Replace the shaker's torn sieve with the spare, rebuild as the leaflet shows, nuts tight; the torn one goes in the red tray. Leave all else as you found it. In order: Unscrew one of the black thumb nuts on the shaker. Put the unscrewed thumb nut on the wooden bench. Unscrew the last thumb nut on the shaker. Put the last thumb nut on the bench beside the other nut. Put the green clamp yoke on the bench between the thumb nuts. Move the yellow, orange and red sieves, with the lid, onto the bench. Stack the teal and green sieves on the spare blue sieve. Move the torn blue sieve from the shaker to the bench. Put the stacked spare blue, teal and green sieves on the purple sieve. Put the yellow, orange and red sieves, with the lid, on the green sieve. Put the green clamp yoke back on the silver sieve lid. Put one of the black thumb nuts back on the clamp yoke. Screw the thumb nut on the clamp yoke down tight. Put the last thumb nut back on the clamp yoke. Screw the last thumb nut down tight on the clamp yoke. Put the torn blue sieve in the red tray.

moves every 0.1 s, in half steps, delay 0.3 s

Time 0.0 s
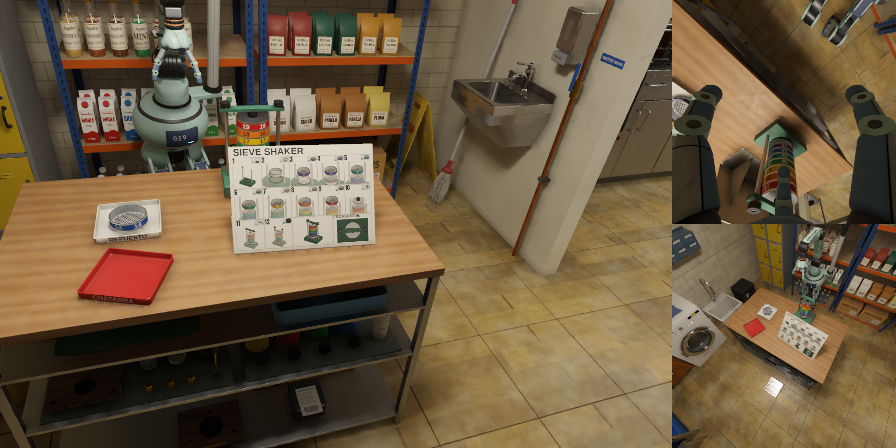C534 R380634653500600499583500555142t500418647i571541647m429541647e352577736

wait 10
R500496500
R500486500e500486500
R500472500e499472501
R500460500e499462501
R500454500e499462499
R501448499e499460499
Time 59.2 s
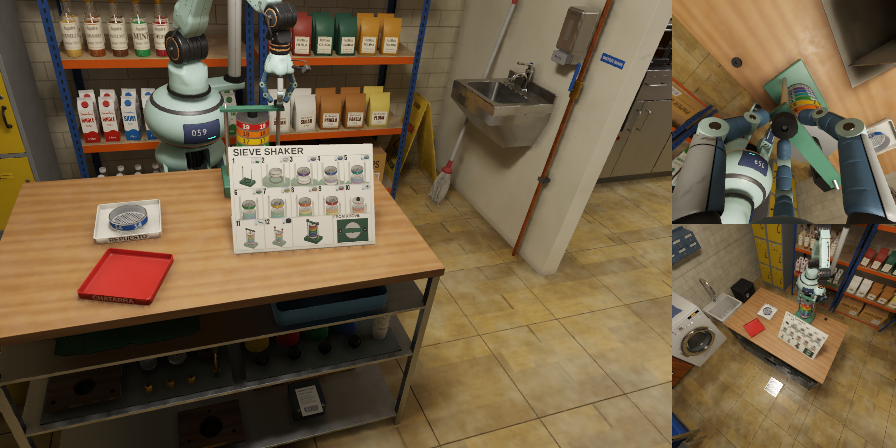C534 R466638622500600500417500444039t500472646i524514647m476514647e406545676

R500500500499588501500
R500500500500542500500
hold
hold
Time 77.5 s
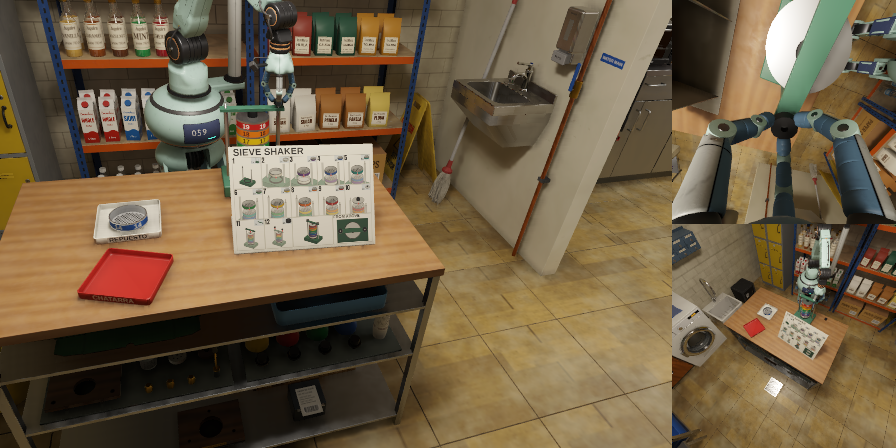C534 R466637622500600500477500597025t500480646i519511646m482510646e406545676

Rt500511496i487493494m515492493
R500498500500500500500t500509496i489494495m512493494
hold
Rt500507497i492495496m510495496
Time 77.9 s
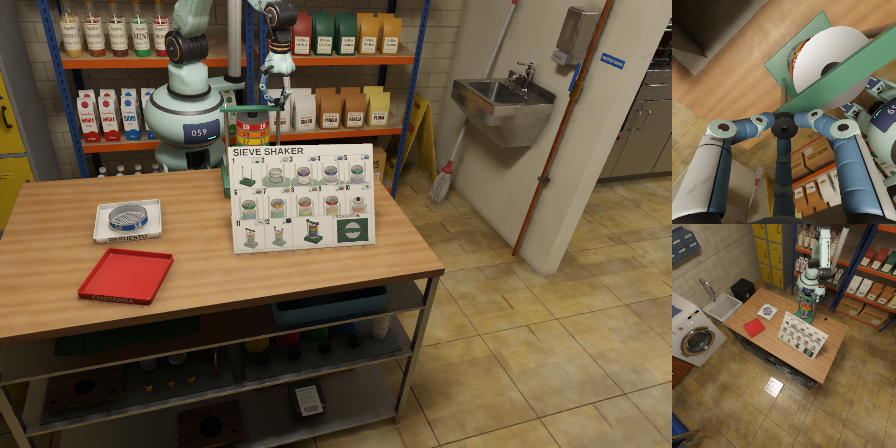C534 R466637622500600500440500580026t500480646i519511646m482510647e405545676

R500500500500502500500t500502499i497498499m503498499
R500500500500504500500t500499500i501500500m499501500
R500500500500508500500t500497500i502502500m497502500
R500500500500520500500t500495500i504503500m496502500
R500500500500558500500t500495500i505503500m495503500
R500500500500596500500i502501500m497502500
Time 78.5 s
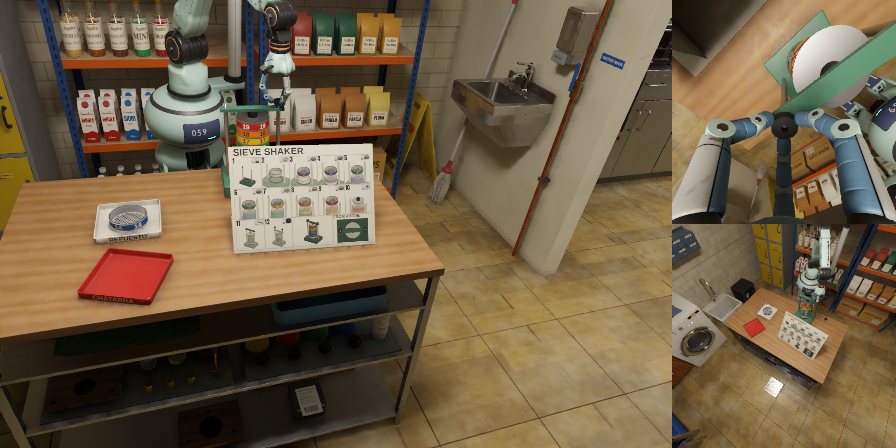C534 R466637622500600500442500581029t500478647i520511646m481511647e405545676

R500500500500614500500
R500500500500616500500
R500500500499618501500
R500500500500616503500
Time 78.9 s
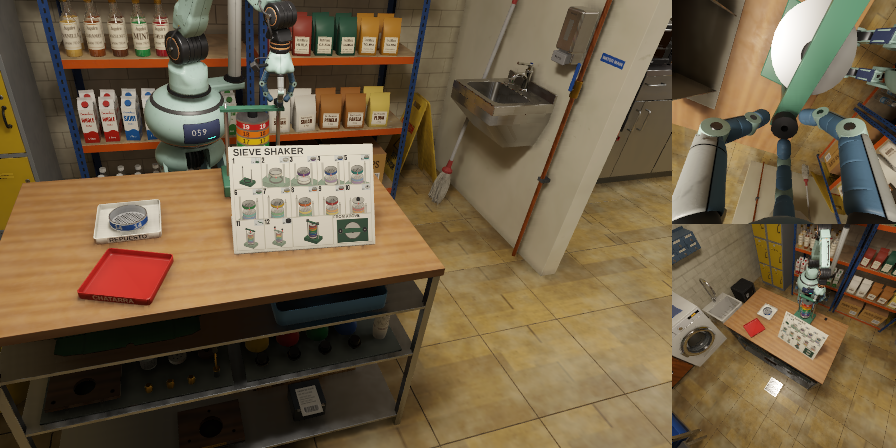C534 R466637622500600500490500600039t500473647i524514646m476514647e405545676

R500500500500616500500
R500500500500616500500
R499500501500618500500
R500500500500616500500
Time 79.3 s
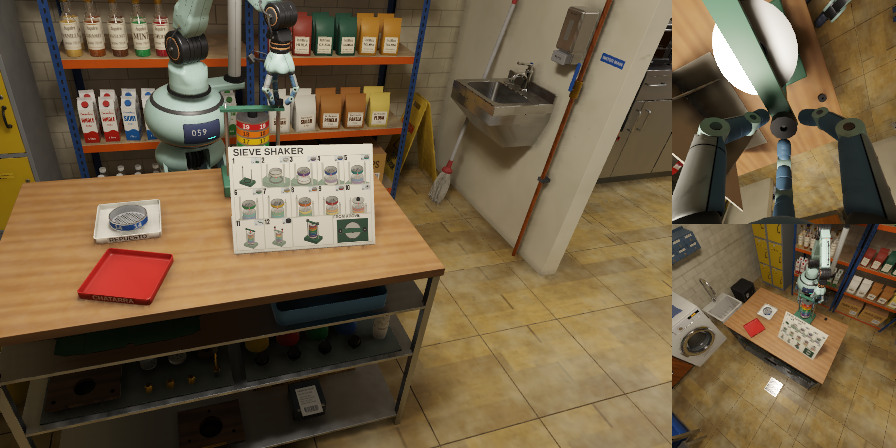C534 R466637622500600500572500570039t500473647i524514646m476514647e406545676

R500500500500616500500
R500500500500610500500
R500500500500568500500
R500500500500524500500
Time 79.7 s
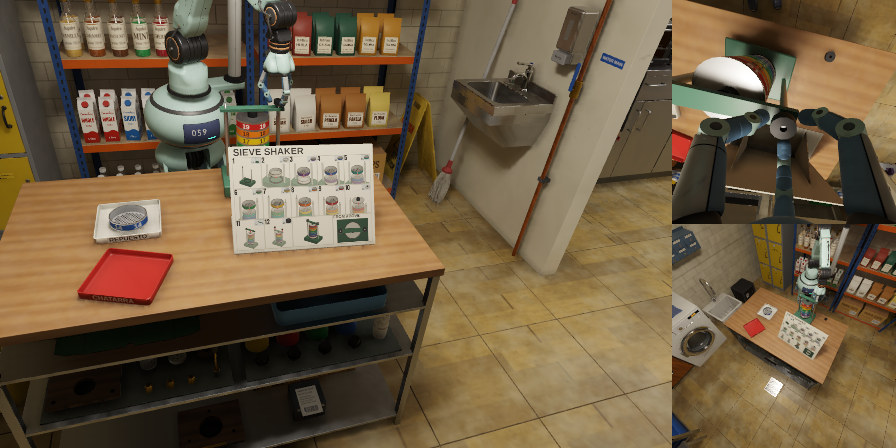C534 R466637622500600500599500488039t500473647i524514646m476514647e405545676

hold
hold
R500500500500496500500t500505500i496498500m505497500
R500500500500494500500
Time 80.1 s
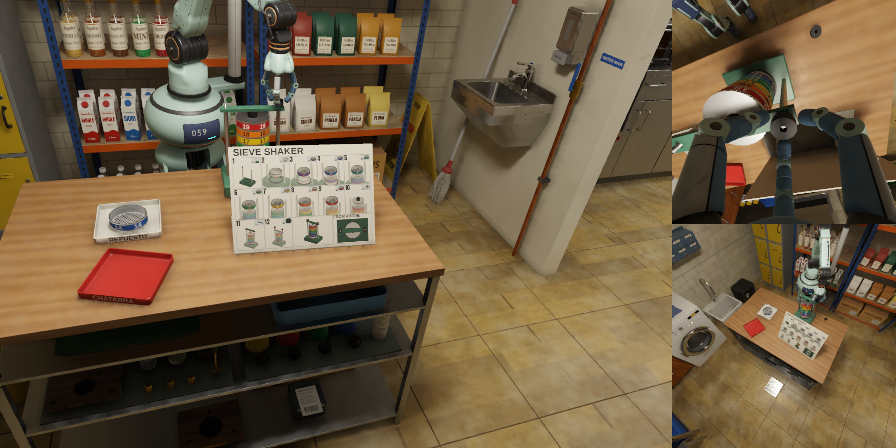C534 R466637622500600500586500448039t500473647i524514646m476514647e405545676

R500500500500492500500t500505500i496498500m505497500
R500500500500482500500t500505500i496498500m505497500
R500500500500442500500t500501500i496498500m501499499
R500500500500404500500i499499500
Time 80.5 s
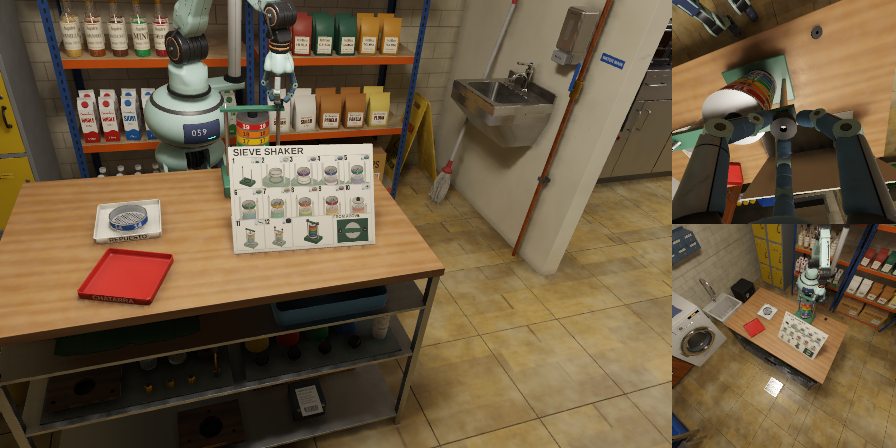C534 R466637622500600500587500451031t500477647i521512646m480512647e405545676

R500500500500388500500t500506497i495496497m509496496
R500500500500384500500t500511495i489492494m515493493
R500500500500384500500t500515494i485489492m519491491
R500498500500386500500i485490492
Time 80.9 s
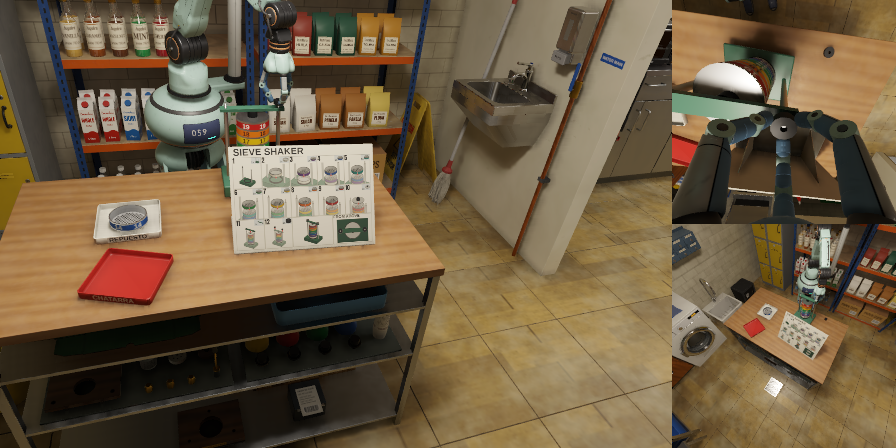C534 R466637622500600500600500501029t500477647i518512647m480510647e405544676

R500498500500382500500
R500498500501382499500
R500496500501384499500
R500496500500382500500
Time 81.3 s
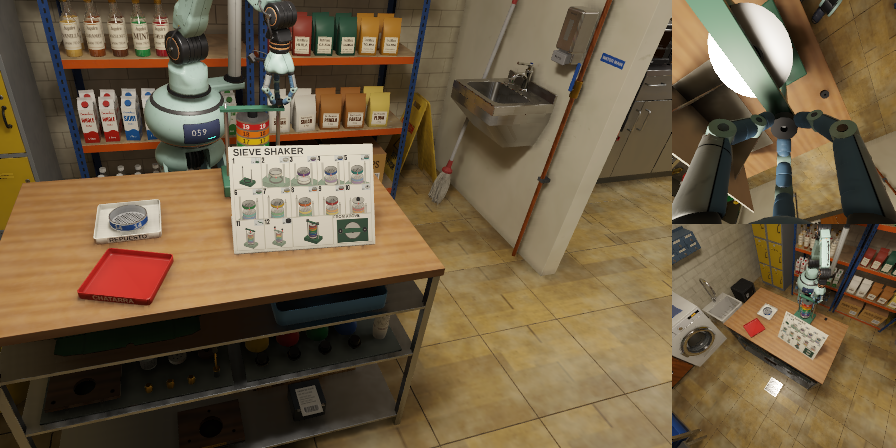C534 R466637622500600500562500579025t500479646i518511646m482510646e405545676

R500494500500382500500
R500492500500392500500
R500496500500432500500
Ri484490491m516489492
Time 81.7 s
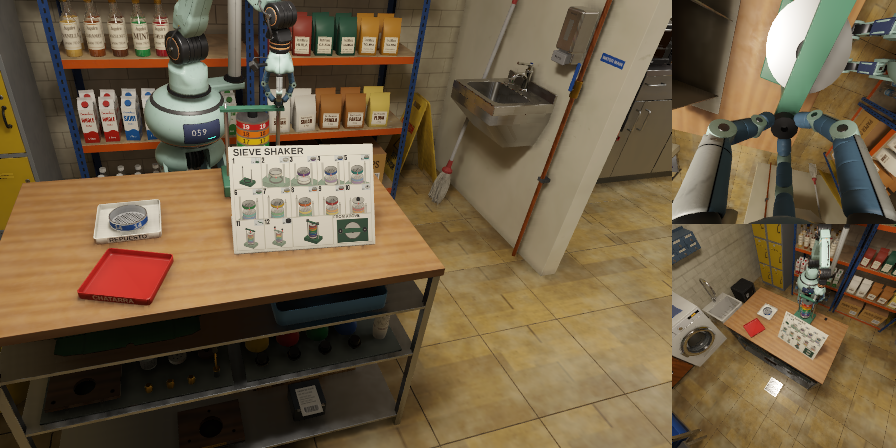C534 R466636622500600500477500597025t500480646i518511646m483511646e405545676

Rt500511495i486492493m513491493
Rt500509496i489493494m511492495
R500496500
R501482501
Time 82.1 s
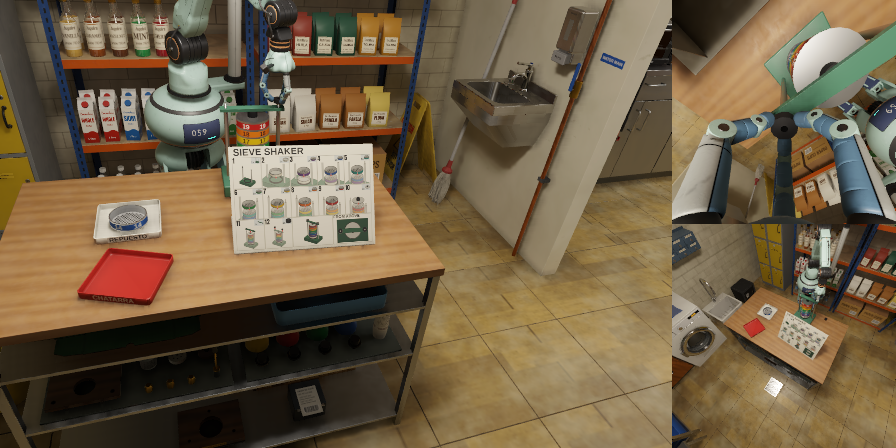C534 R466636622500600500440500580025t500479646i518511646m483511646e405544676

R506468500500502500500
R520466499500506500500
R537474498500510500500
R551494497500514500500
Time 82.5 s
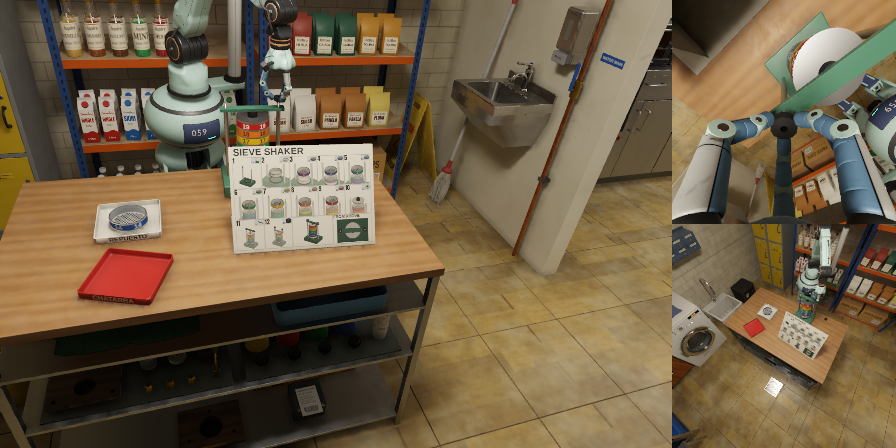C534 R466633622500600500440500580026t500479646i518511646m482510647e405544676

R559518497500520500500
R562546497500526500500
R562568497500532500500
R559582500500538500500i488493494m512492494
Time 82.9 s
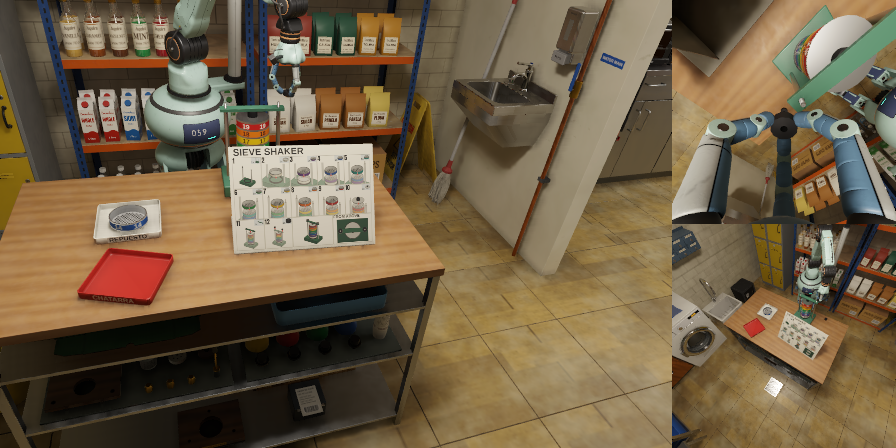C534 R475629621500600500448500585026t500479646i518511646m482510647e409546675

R554586500499542499500t500512495i486492493m514491493
R551590500499544499500t500513494i485491492m515490492
R545592500499546499500t500514494i484491492m516490492
R541594502499546499500
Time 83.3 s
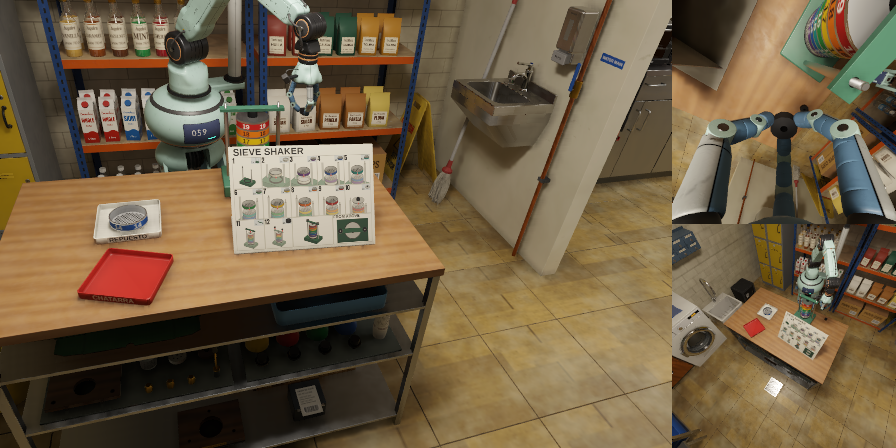C534 R489645621499600500472499596026t500479646i518511646m482510647e421556669

R538594502499546499500
R534596504499544499500
R532598507499542499500
R527602508499540499500
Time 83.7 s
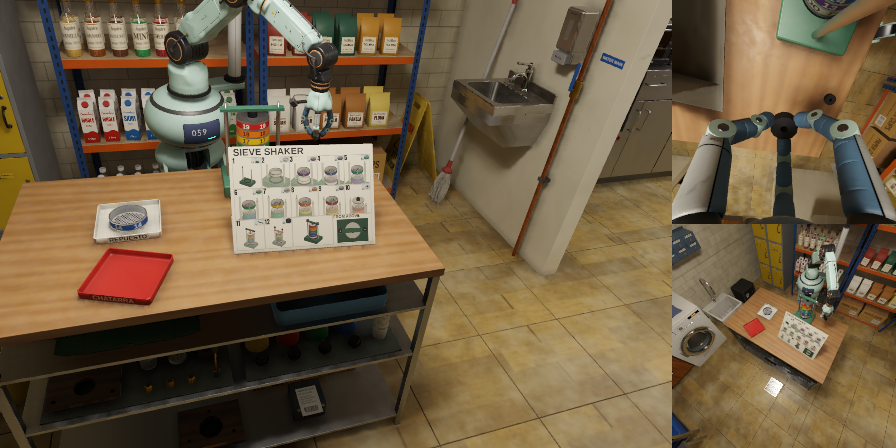C534 R499665621499600500507500600025t500479646i518511646m482510647e432567665

R523598510499536499500
R516592512500530497500
R510580509500522497500
R507568507500514500500
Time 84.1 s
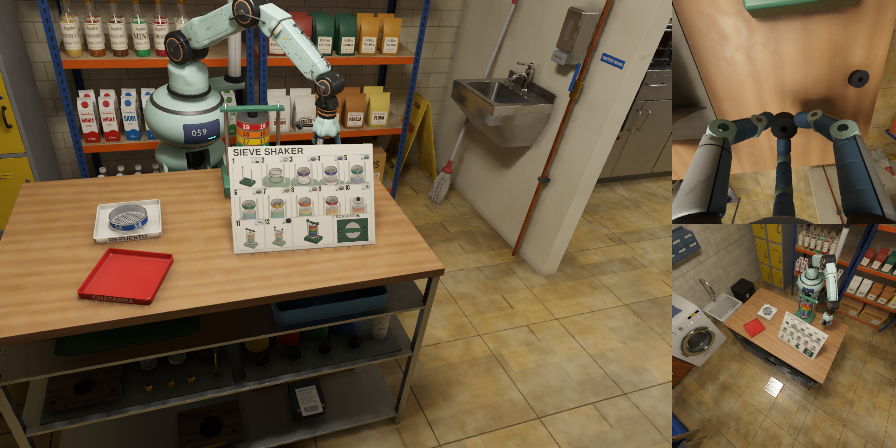C534 R506688622499600500538500592025t500479646i518511646m482510647e441581662

R504558504500508500500t500511495i487492493m513491493
R501546501t500510496i488493495m512492495
R500532500t500509496i489493495m511493495
R499516501
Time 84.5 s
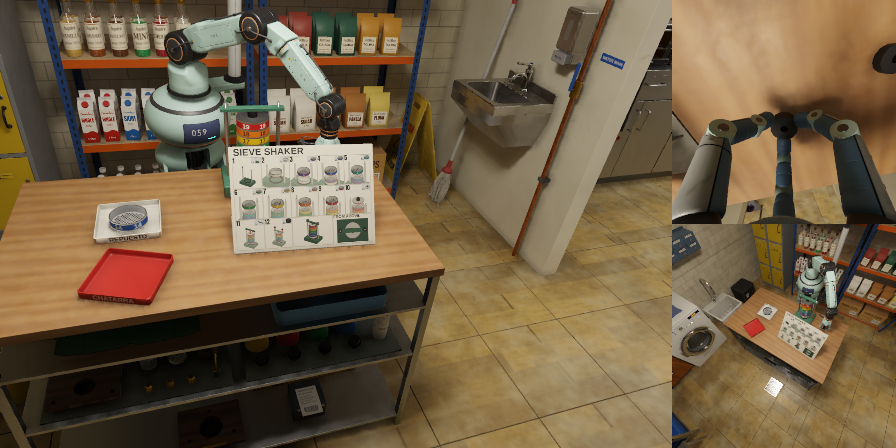C534 R508705624499600500552500586025t500479646i518511646m482510647e446592660

hold
Rt500511496i487492494m513492494
Rt500512495i486491493m514491493
R500500500t500514494i484490492m516490492
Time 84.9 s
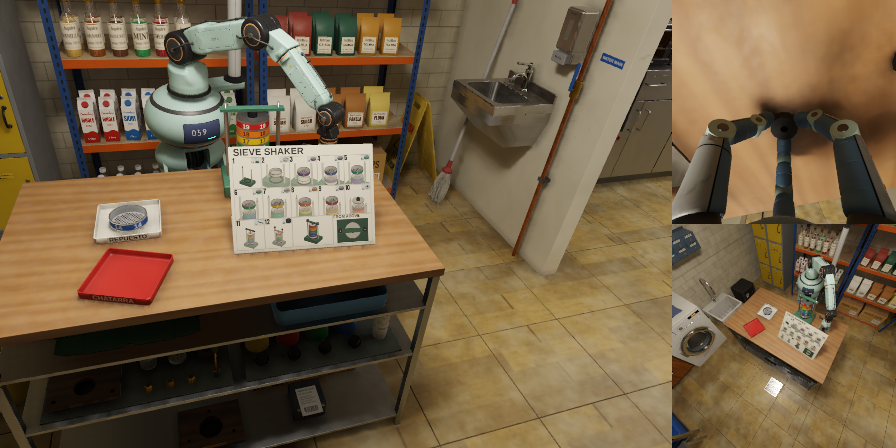C534 R508710624500600500553500585026t500479646i518511646m482510647e448597660

hold
hold
hold
Rt500512495i487492493m513491493
R500502500t500505498i494496497m506496497
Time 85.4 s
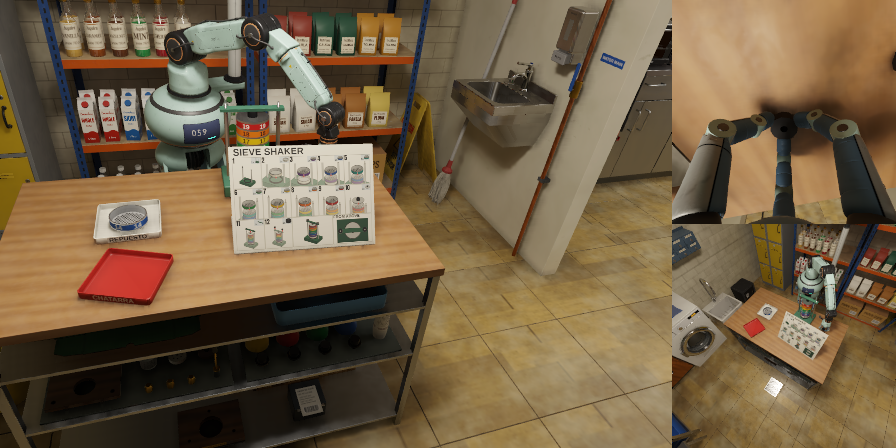C534 R508710624500600500552500585025t500479646i518511646m482510647e448597660

Rt500499500i501500500m499500500
Rt500497500i502501500m498501500
Rt500495500i504502500m496502500
R500502500t500486500i512507500m487508500
Rt500483500i516509500m483510499
R500500500i512507500m487508500
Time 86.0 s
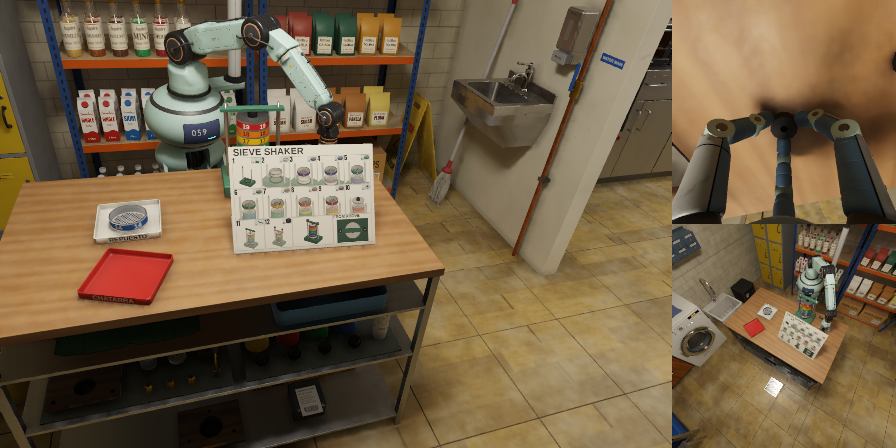C534 R508710624500600500552500585029t500477647i520511646m481511647e448597660

Rt500494500
Rm498501500
hold
hold
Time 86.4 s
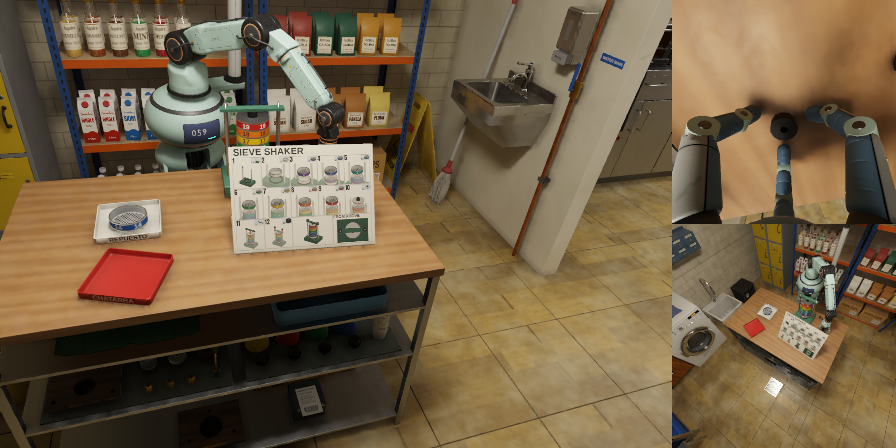C534 R508710624500600500552500585062t500461647i533519646m466519647e448597660

R500498500
R500482500
R500462500500502500500
R496440502500512500500
R492420503500526500500
R485410505500538500500
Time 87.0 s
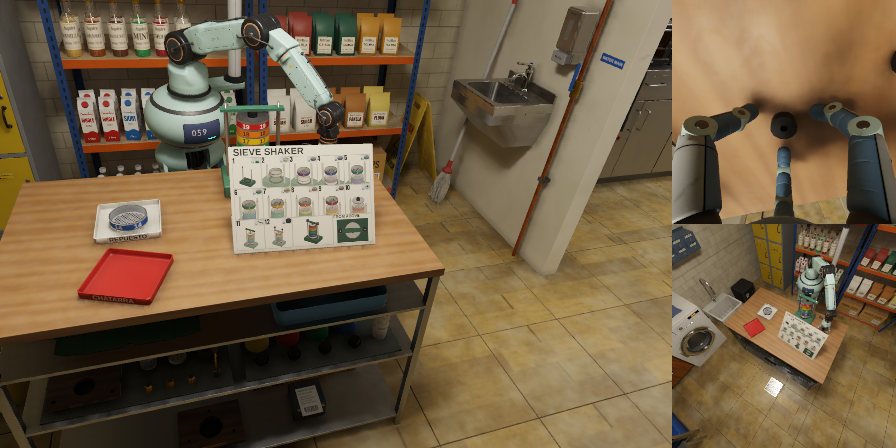C534 R508709624500600500552500585066t500459647i535520646m464520647e448596660

R479404505500546500500
R472404507500552503500
R469402507500558503500
R466404508501562501500
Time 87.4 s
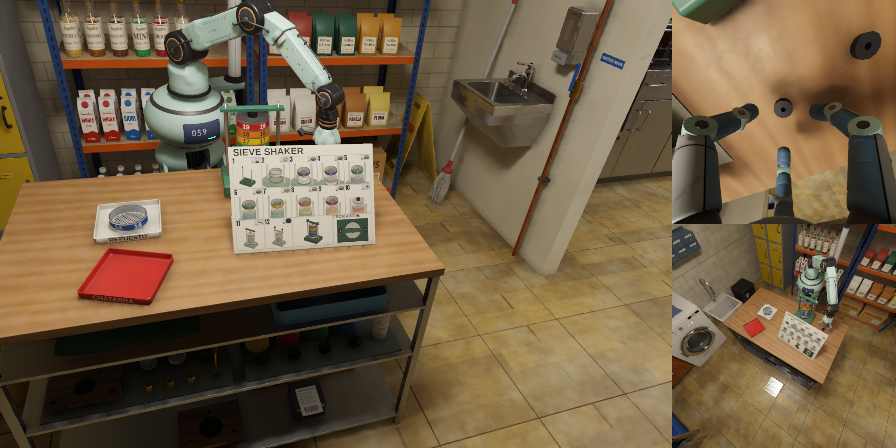C534 R506692625501600500567500574066t500459647i535520646m464520647e443584662

R465406506501566501500
R463408505501568501500
R460406502501572501500
R457408500500574503500
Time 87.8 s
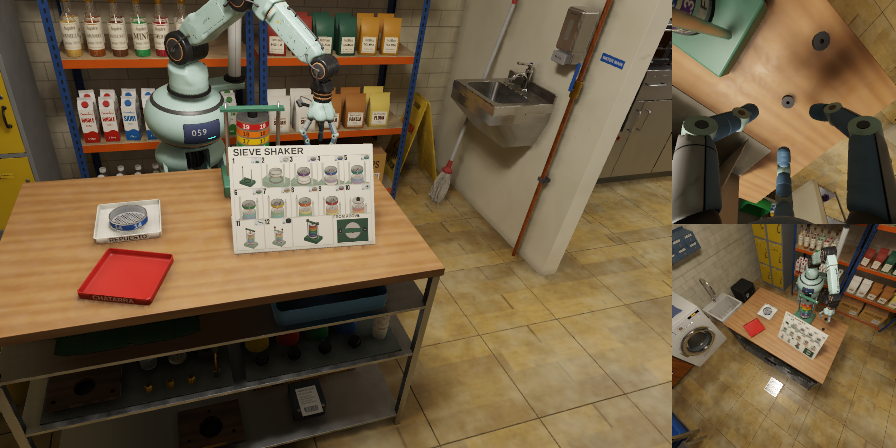C534 R500671627501600500592500539066t500459647i535520646m464520647e434568667

R453410496499574501500
R444420490500570500500
R435426485501570501500
R427440480501568501500
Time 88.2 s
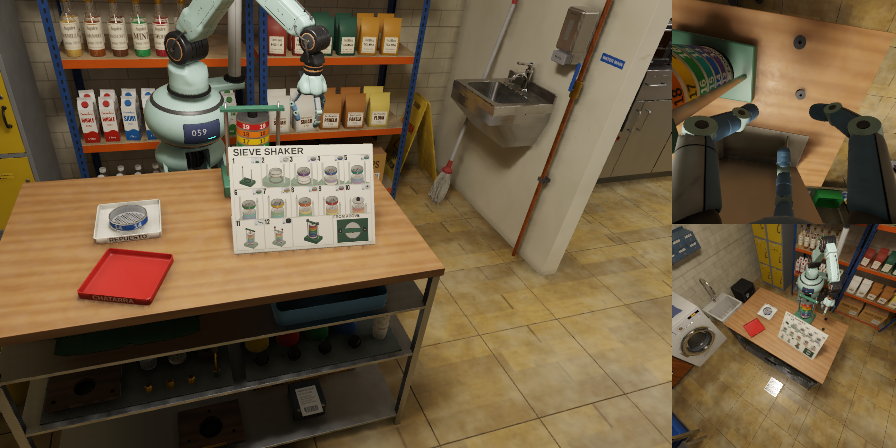C534 R491650627500600500599500485066t500459647i535520646m464520647e423556671

R418452475501566501500
R409466472500562503500
R408478471500556503500
R415492472500546500500
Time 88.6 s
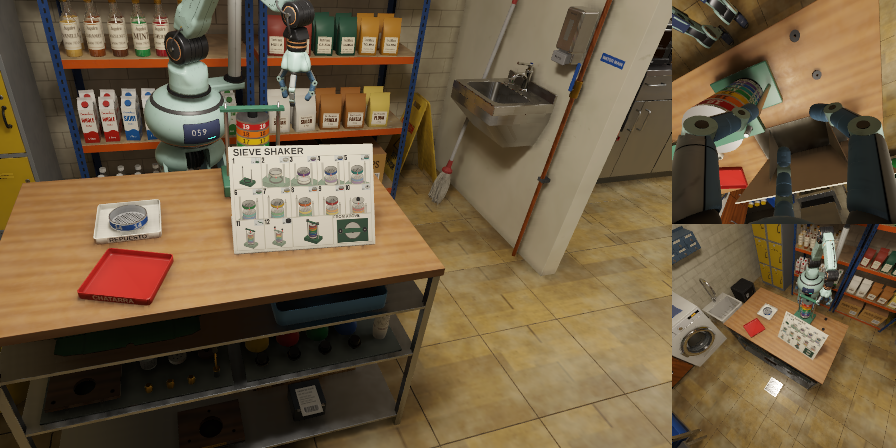C534 R477634624501600500577499436066t500459647i535520646m464520647e411547675

R424504474500538500500
R439514481500530503500
R455526487500520503500
R475538491499512501500
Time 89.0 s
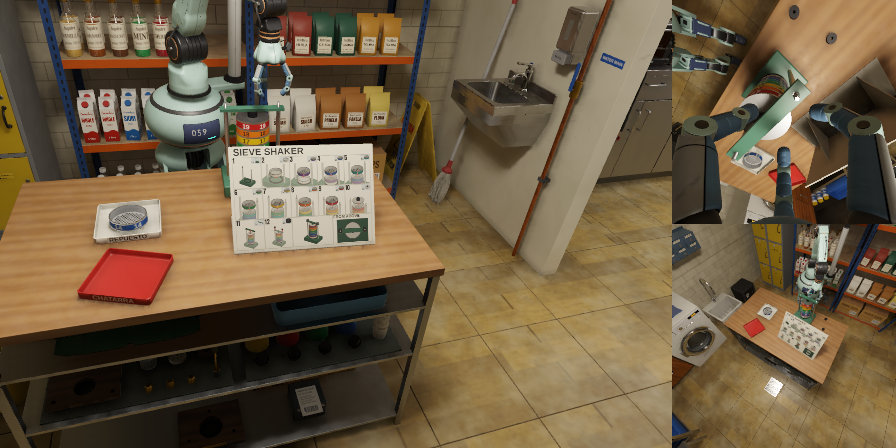C534 R457629619501600500544500410066t500459647i535520646m464520647e399542678

R490546496499508501500
R497546500
R500536500
R500522500
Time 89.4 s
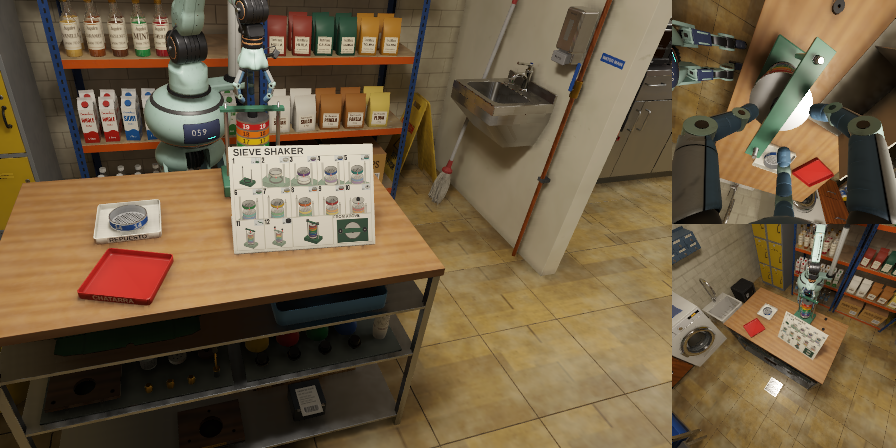C534 R447634615500600500528500404066t500459647i535520646m464520647e396541678

hold
hold
R501500501t500505500i496497500m505498500
Rt500504502i496498501m504498501
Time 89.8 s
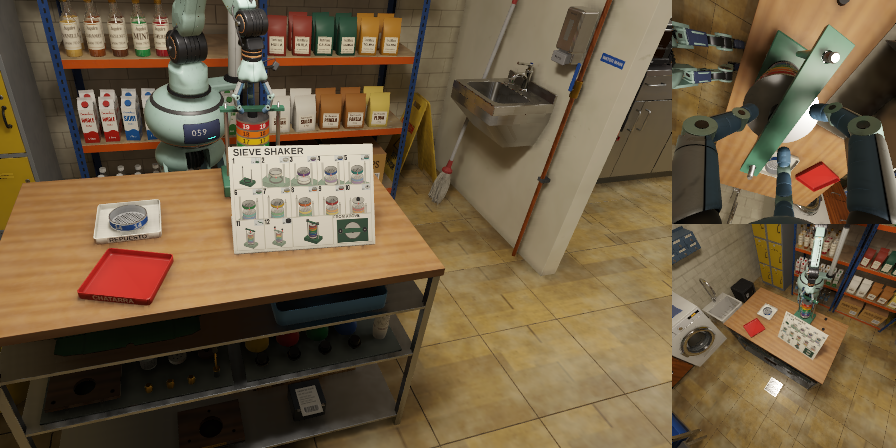C534 R446642615500600500526500403066t500459647i535520646m464520647e398542676

Rt500504502i496498501m504498501
Rt500504502i496498501m505497501
Rt500507501i495497500m505497500
Rt500508500i495497500m506496500
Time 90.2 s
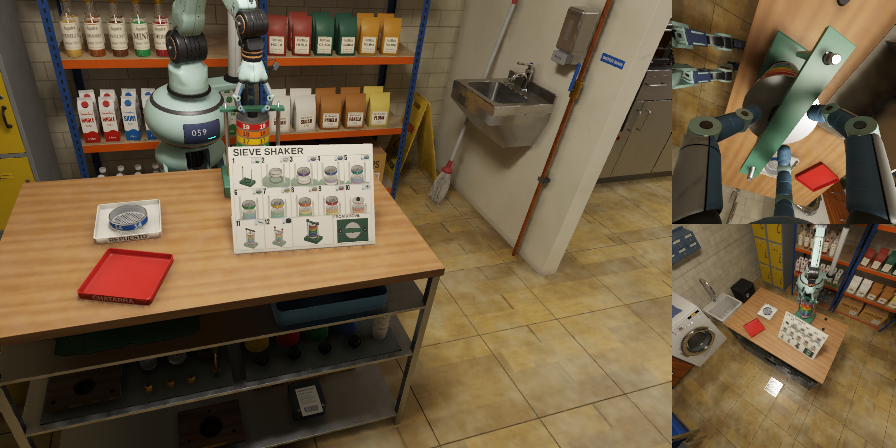C534 R446643615500600500526500403059t500463648i532519647m468519647e398542676

Rt500509499i494497499m506496499
Rt500509499i494497500m506496499
Rt500509499i495497500m506496499
Rt500509498i495496499m506495498
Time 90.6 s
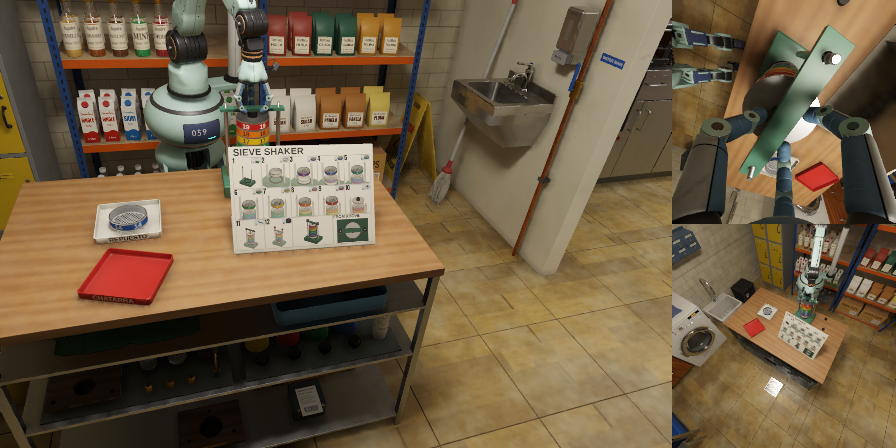C534 R446643615500600500526500403045t500471649i527516647m473516648e398542676

Rt500511498i495494499m506494498
Rt500512496i495492498m506492497
Rt500514495i495491497m506491497
Rt500515494i495490497m505490497
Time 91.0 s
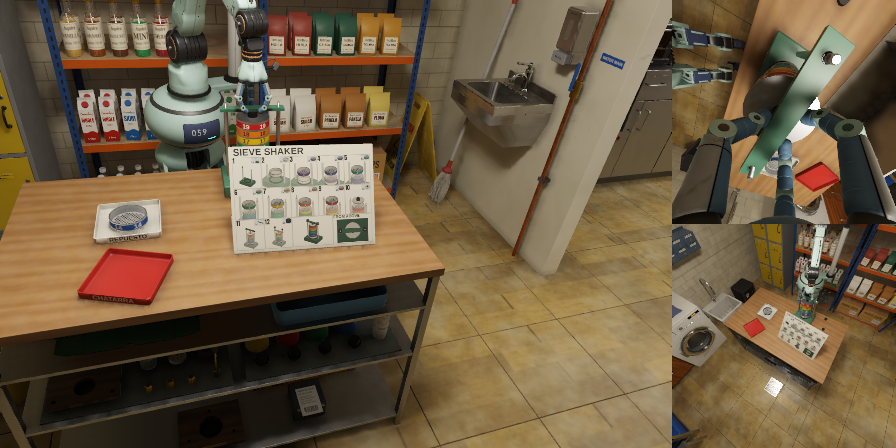C534 R446643615500600500526500403037t500475649i523515647m477515647e398542676

hold
R499496499
R499492499
R501490499
R501488501
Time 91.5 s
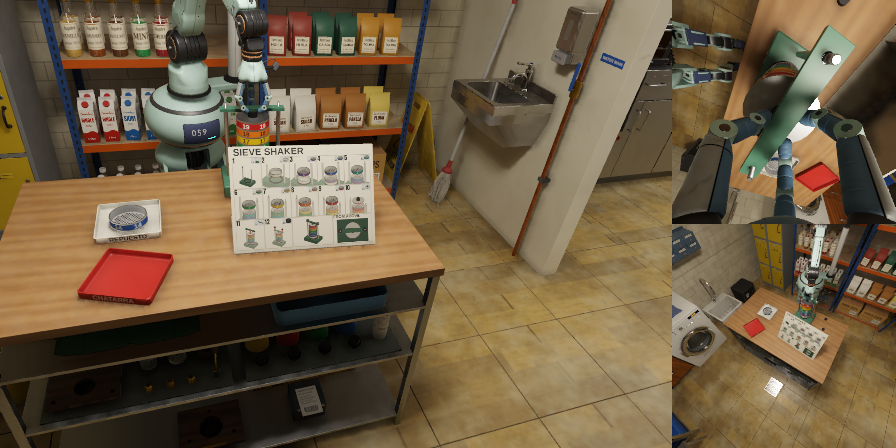C534 R446643615500600500526500403035t500476649i522515647m478515647e398542676

R500488500
R500488500
R500490500
R500490500
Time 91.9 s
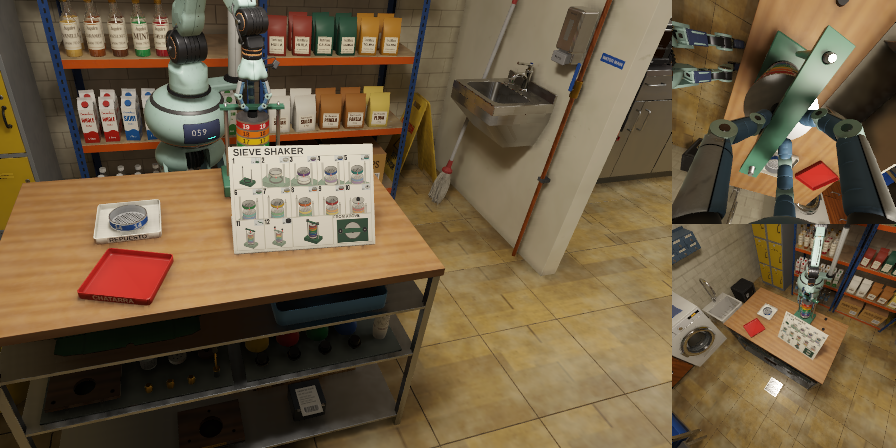C534 R446641615500600500526500403035t500476649i522515647m478515647e397542676

R500490500
R500490500
R500488500
R500488500
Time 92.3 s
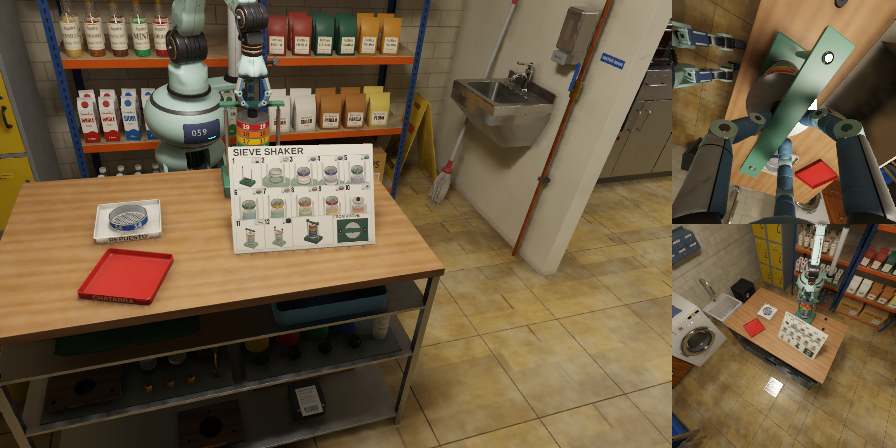C534 R446638615500600500526500403035t500476649i522515647m478515647e397541677

R500490500
R500490500
hold
hold
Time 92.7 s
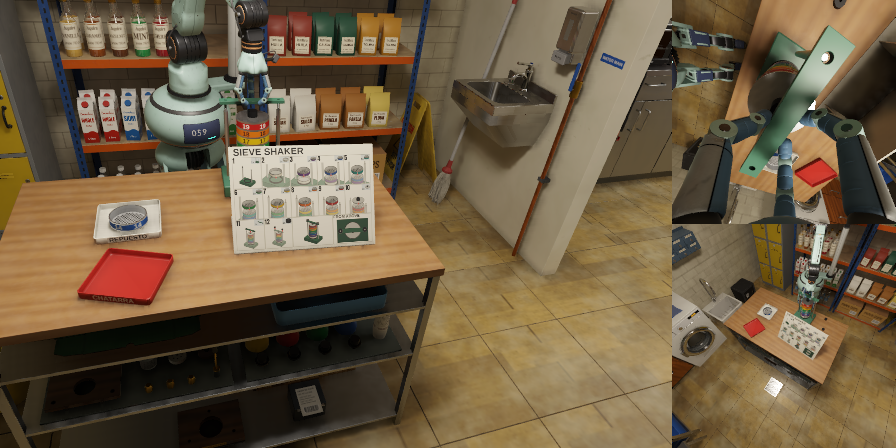C534 R446636615500600500526500403035t500476649i522515647m478515647e396541678

hold
R504482504500504500500
R513466512500508500500
R531466528500512500500
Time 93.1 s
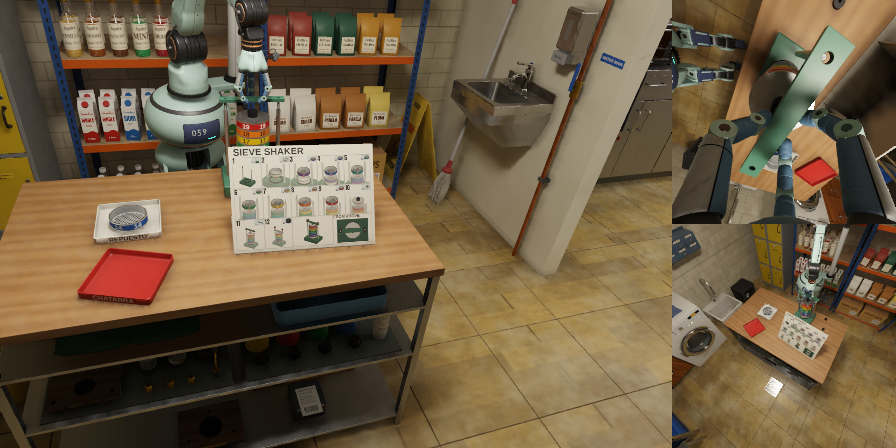C534 R446635615500600500526500403035t500476649i522515647m478515647e396541678

R549476544500518500500
R564494555500526500500
R568514556501530499500
R566536549501532499500
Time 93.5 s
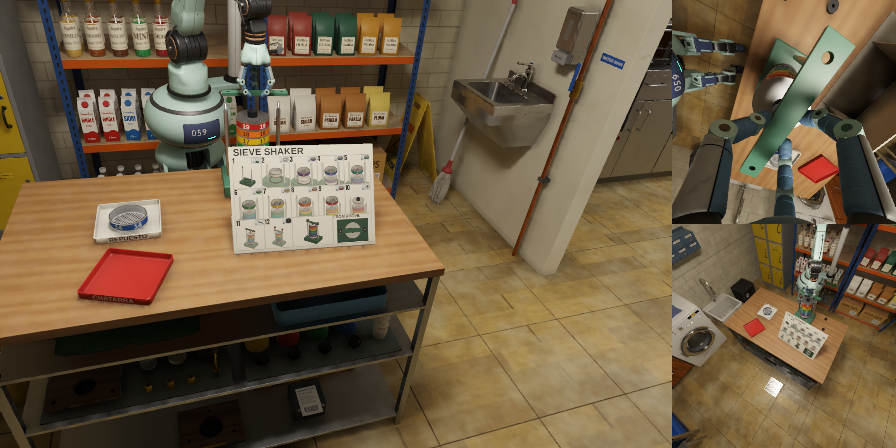C534 R450630618500600500521500402035t500476649i522515647m478515647e396540680

R560554538501536499500
R553568528501538499500
R545572519500538500500
R539572513500536500500
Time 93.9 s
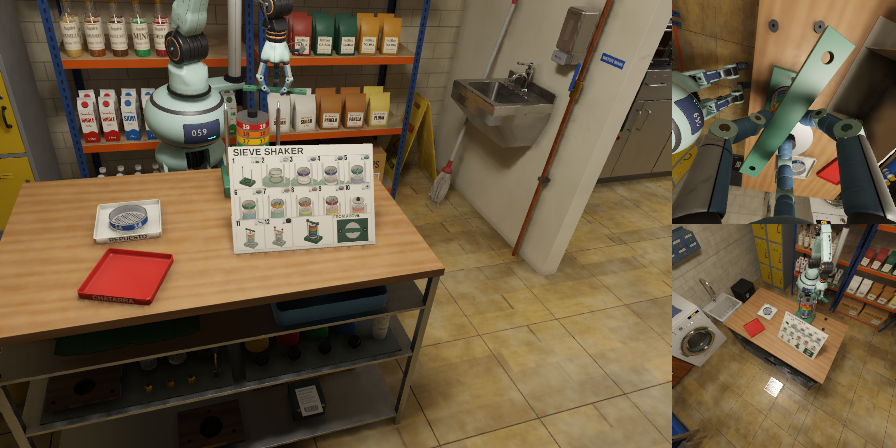C534 R464632630500600500499500400035t500476649i522515647m478515647e401541681

R536574511501536499500
R535574509501538499500
R533574508500538500500
R532576507499536499500
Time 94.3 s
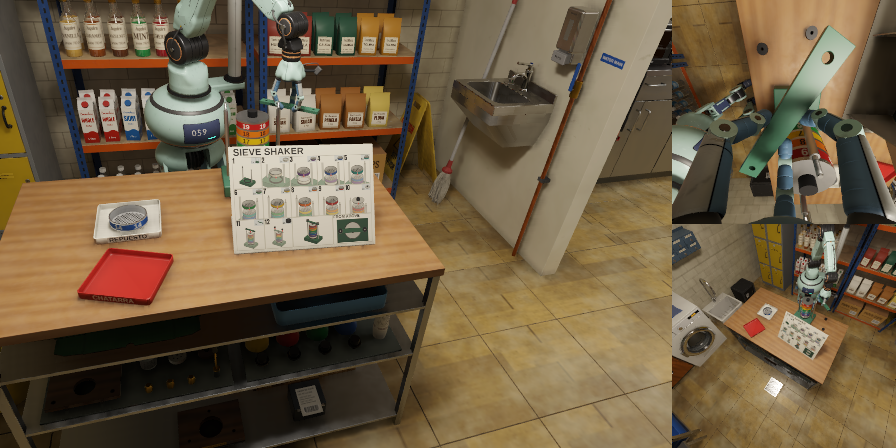C534 R475648634499600500470500404035t500476649i522515647m478515647e411546678

R534580507499536499500
R537580506500536500500
R537582506501536499500
R539588508500536497500
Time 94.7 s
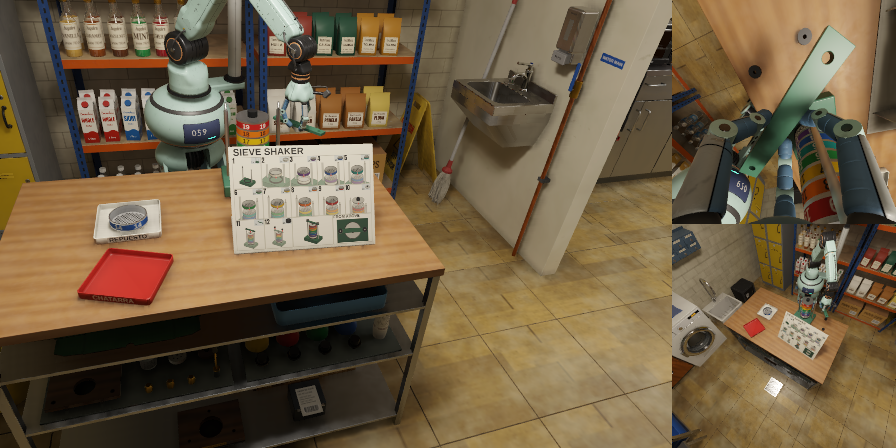C534 R483665636500600501444500417035t500476649i522515647m478515647e421554673

R540590506499532499500
R536584505499526499500
R530576505499522499500
R521562503499514499500
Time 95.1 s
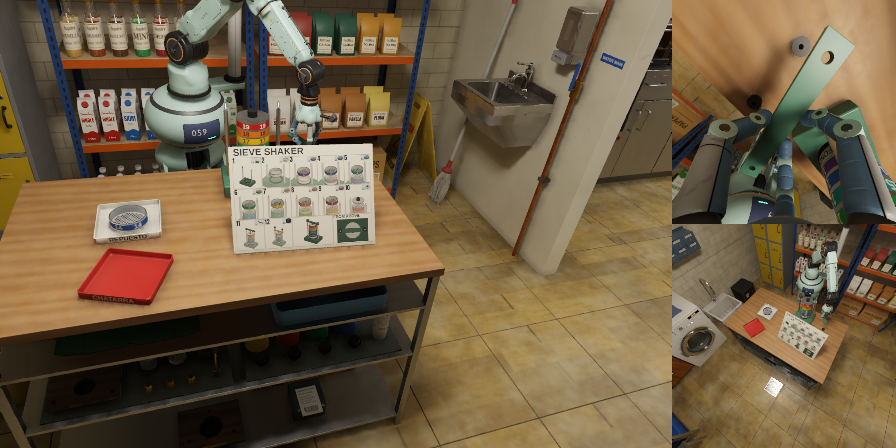C534 R491684638500600501423501436035t500476649i522515647m478515647e433566669

R511552502500506500500
R504540501
R500528500
R500514500
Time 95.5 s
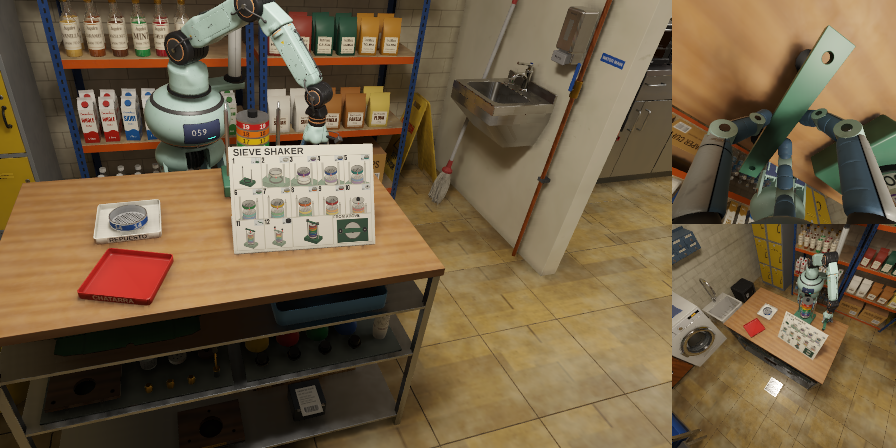C534 R498701639500600501414500449035t500476649i522515647m478515647e442578667

hold
R500500500
hold
hold
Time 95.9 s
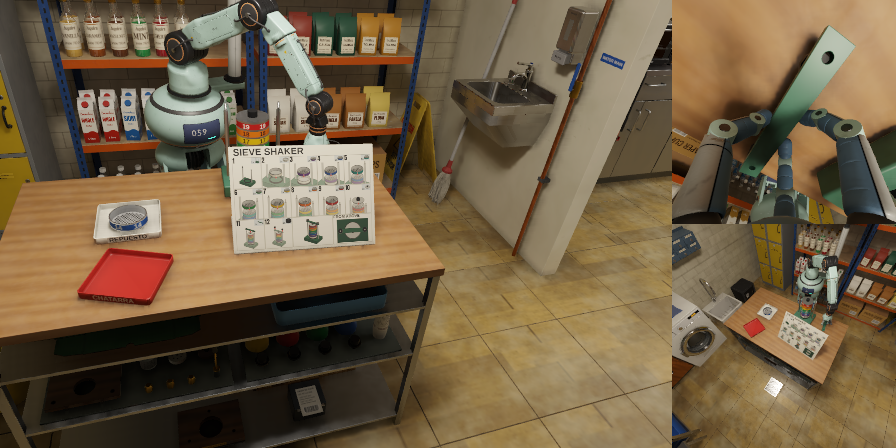C534 R499708639500600501413500450035t500476649i522515647m478515647e445583666

R500502500
R500506500
R500500500
R500498500
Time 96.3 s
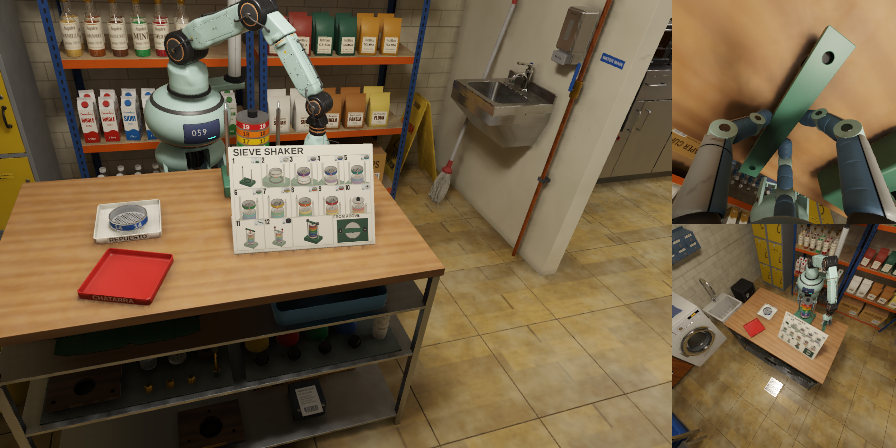C534 R499708639500600501413501450035t500476649i522515647m478515647e445583666

hold
hold
hold
hold
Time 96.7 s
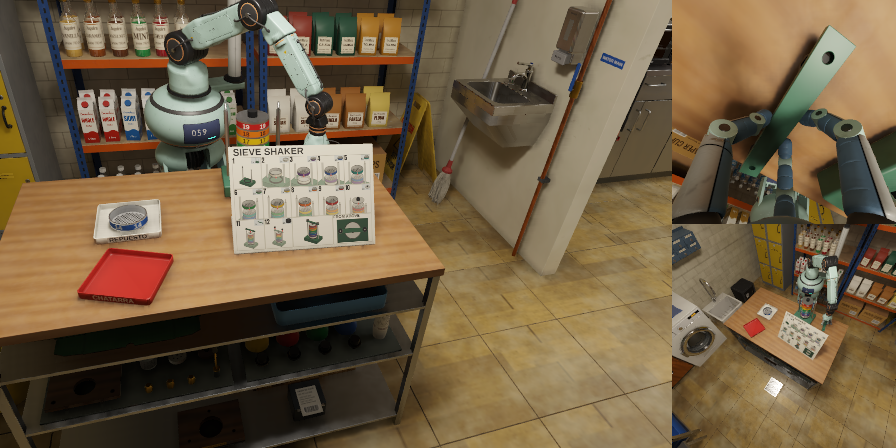C534 R499708639500600501413501450035t500476649i522515647m478515647e445583666

Rt500513495i495493498m505493498
Rt500506498i498496499m502496499
Rt500499500i501500500m499500500
Rt500497500i503501500m498501500
Rt500496500i504502500m496502500
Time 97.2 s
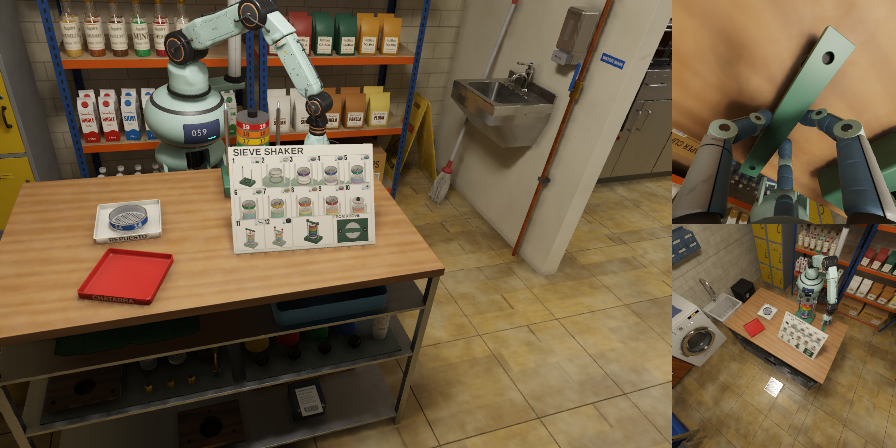C534 R499708639500600501413501450035t500476649i522515647m478515647e445583666

Rt500486498i511505499m488505499
Rt500477497i521510499m478511499
Rt500471498i527514499m472514499
Rt500469499i530516500m470517500
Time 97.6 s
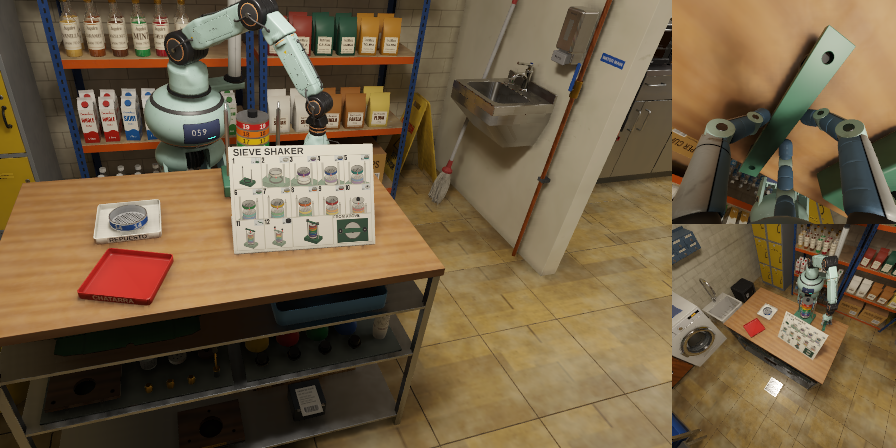C534 R499708639500600501413501450041t500473649i524516648m476516647e445583666

Ri519510499m481510499
Ri509505499m492504499
hold
hold
